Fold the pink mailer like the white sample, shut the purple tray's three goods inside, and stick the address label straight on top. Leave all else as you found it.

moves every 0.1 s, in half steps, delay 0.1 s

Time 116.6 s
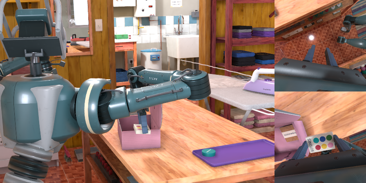C512 R502619634510600501511500401084e545565573 L400603715525597493472500404034e328575679

R480500615501500496500
R480500615502500497500
R480502615502500497500
R482502616501500496500
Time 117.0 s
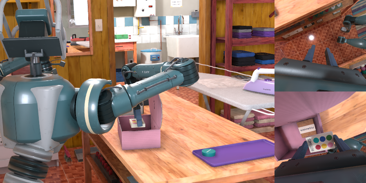C512 R497619658512599501511500401084e539558596 L400603715525597493472500404034e328575679

R482502616501500496500e444488593
R480502615504500495500e439494589
R481502613504500495500e435504584
R484518595
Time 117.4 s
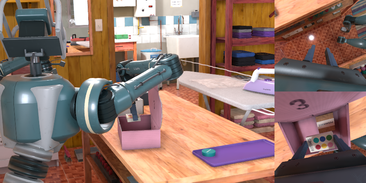C512 R492619681516599501511499401084e527556616 L400603715525597493472500404034e328575679

R488540570501500498500
R494564538
R499582514
R502580504
